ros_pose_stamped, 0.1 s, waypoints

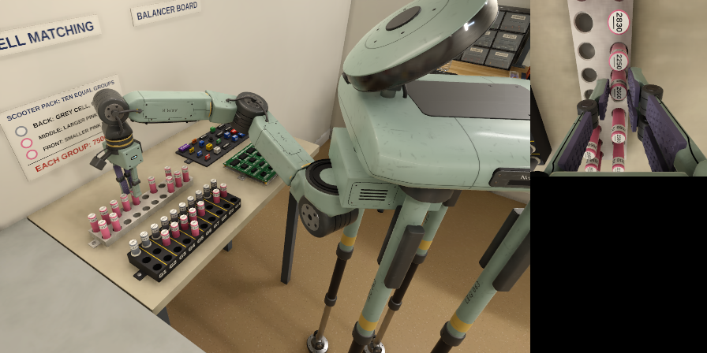R 747 -106 71, -1 0 -100, 85 -53 -1, 20. Base. Camera 390 609 668, -1 -80 -60, -100 -2 4
pose: {position: {x: 0.7465, y: -0.1056, z: 0.0714}, orientation: {x: -0.876, y: -0.483, z: 0.001, w: 0.003}}
gripper: {position: 0.0201}
base: {forward: 0.0000, left: 0.0000, turn_left: 0.000}

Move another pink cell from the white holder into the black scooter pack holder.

pose: {position: {x: 0.7461, y: -0.1059, z: 0.0694}, orientation: {x: -0.876, y: -0.482, z: 0.002, w: 0.001}}
gripper: {position: 0.0132}
base: {forward: 0.0003, left: 0.0005, turn_left: 0.000}
